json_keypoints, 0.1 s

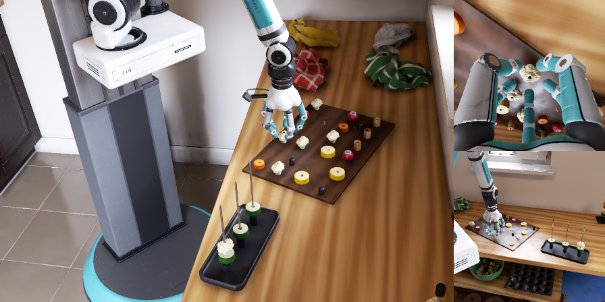R 417 283 874, 0 0 -100, 3 100 0, 46, tips 0 -31 146, 29 -9 146, 19 25 146, -18 25 146, -30 -10 147. Base. Camera 1431 -606 1797, -67 45 -59, 61 79 -8
{"arm": {"points": [416.7, 283.5, 994.1, 415.7, 250.4, 874.1, 417.8, 316.5, 874.1], "thumb": [0.0, -30.7, 146.5], "index": [28.9, -9.3, 146.5], "middle": [18.6, 25.2, 146.4], "ring": [-18.4, 25.1, 146.4], "little": [-29.6, -9.7, 146.7]}, "base": [0.0, 0.0, 0.000]}

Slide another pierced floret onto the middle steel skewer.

{"arm": {"points": [416.5, 284.0, 980.8, 415.8, 255.4, 860.8, 417.7, 312.8, 860.8], "thumb": [0.0, -25.7, 146.5], "index": [24.9, -8.3, 146.5], "middle": [15.6, 22.2, 146.3], "ring": [-15.4, 21.1, 146.4], "little": [-24.6, -7.7, 146.7]}, "base": [-0.1, -0.2, 0.000]}
